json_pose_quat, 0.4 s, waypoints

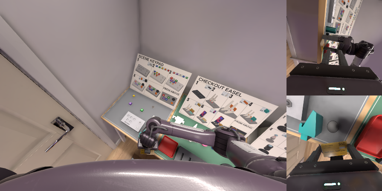R 264 -26 12, 0 -1 -100, -9 -100 1, 87. L 184 57 66, 77 -63 -6, 12 5 99, 25. Base. Head 0 54. Camera 124 1 769, 58 0 -81, 0 -100 0
{"right": {"position": [0.264, -0.026, 0.012], "rotation": [0.005, 0.999, -0.045, 0.000], "gripper": 0.087}, "left": {"position": [0.184, 0.057, 0.066], "rotation": [0.636, 0.638, 0.348, 0.259], "gripper": 0.025}, "base": [0.000, 0.000, 0.000], "head": [0.002, 0.948]}

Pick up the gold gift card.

{"right": {"position": [0.265, -0.026, 0.009], "rotation": [0.000, 0.999, -0.044, 0.000]}, "left": {"position": [0.208, 0.010, 0.002], "rotation": [0.633, 0.633, 0.314, 0.315]}}
